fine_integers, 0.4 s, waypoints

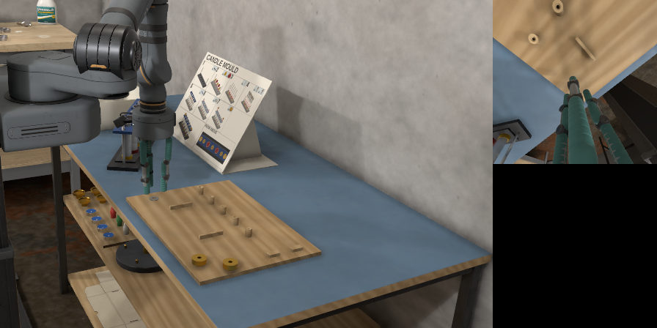R 337 102 48, 0 0 -100, -4 -100 0, 36. Base. Camera -216 -1269 693, 48 80 -37, 87 -50 5
33660,10218,4830,-31397,606,-50,3615,0,0,0

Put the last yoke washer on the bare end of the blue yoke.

33769,10177,2242,-31373,613,-63,3614,0,19,0
